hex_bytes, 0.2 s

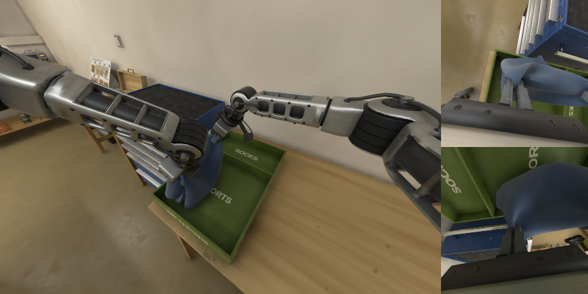R -20 345 457, -41 87 27, -50 4 -87, 4. L -127 346 298, -34 86 37, 59 -11 80, 8. Base. Head 0 40. Camera 1366, 0 65 76, 100 0 0

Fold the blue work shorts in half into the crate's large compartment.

87F8097F37F37EB7F3FFF7837FC7F17F181E7FCF15800800800800800
